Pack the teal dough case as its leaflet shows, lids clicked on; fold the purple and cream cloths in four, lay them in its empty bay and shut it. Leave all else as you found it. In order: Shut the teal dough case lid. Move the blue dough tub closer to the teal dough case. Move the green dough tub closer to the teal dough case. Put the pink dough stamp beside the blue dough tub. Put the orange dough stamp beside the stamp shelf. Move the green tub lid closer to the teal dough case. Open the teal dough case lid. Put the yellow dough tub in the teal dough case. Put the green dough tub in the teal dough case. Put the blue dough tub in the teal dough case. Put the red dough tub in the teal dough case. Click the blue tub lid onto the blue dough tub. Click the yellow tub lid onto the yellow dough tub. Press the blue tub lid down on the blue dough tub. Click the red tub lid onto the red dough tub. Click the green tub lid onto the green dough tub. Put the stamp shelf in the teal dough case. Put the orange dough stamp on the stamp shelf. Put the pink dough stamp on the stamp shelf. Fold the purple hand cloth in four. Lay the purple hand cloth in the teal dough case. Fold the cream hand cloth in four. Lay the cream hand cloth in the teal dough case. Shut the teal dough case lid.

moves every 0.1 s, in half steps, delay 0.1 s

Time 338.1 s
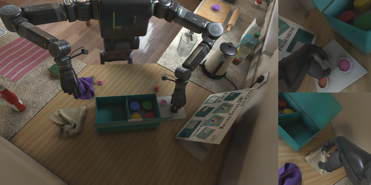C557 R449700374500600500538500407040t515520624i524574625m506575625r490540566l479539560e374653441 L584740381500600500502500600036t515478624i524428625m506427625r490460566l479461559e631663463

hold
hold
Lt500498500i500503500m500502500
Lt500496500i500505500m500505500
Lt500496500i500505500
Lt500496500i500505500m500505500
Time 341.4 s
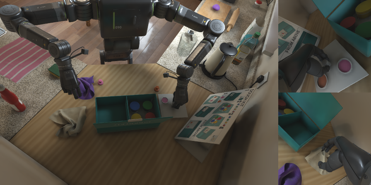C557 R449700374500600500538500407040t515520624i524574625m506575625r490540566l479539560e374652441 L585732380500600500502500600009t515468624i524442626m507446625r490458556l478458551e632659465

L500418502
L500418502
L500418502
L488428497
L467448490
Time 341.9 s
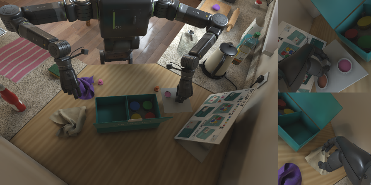C557 R449700374500600500538500407040t515520624i524574625m506575625r490540566l479539560e374652441 L585713381500600500502500600009t515468624i524443626m506446625r490457556l478458551e633652467

L444468483
L430486479500498500500e473488444
L426496477e467488440
L424500477e460490435
L424502477
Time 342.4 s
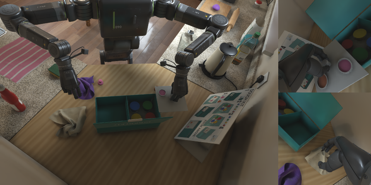C557 R449699374500600500538500407040t515520624i524574625m506575625r490540566l479539560e374652441 L573706377500600500501500600009t515468624i524443626m506446625r490457556l478458551e628648458

L424498479
L424498479
L426498479
L426500479e448494445
L426500479500498500500
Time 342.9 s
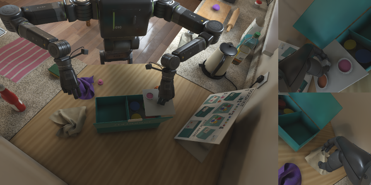C557 R449700374500600500538500407040t515520624i524574625m506575625r490540566l479539560e374652441 L555707371500600500501500600009t515468624i524443626m506446625r490457556l478458551e618648444

L428500479
L432502482i497514494m499508496
L447508486
L470516494
L492518499
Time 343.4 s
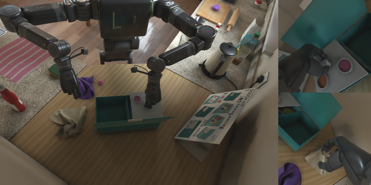C557 R449700374500600500538500407040t515520624i524574625m506575625r490540566l479539560e374653441 L538708366501600500500500600009t515468624i524443626m506447625r490457556l478458551e605648432

L502516502498500502500
L504510502
hold
hold
hold
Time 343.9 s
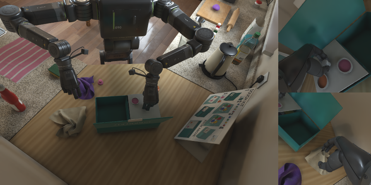C557 R449700374500600500538500407040t515520624i524574625m506575625r490540566l479539560e374653441 L537712365500600500500500600009t515468624i523443626m506447625r490457556l478458551e605651432

hold
L502500502
L502504502
L504508502
L504508502
hold
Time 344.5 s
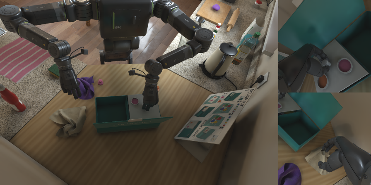C557 R449700374500600500538500407040t515520624i524574625m506575625r490540566l479539560e374653441 L537713365500600500500500600009t515468624i523443626m506447625r490457556l478458551e605651431

hold
hold
L502504502m500507497
L502510502
L502514502
L500514502
